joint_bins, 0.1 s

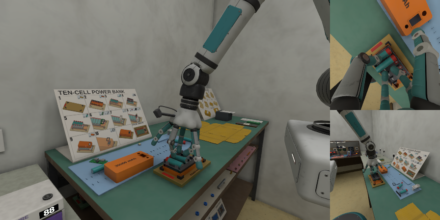R joints -5 13 134 16 26 90, 455 64 80, 11 13 -99, -15 -98 -14, 32, tips 0 -26 148, 92 -30 144, 13 18 147, -13 19 147, -96 -31 143. Torso joints 647. Base. Camera 221 526 305, 53 -83 -16, -84 -54 3

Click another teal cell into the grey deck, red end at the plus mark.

127 131 123 128 136 129 44 128 128 128 131 128 126 127 127 128 128 128 128 129 129 128 128 128 128 128
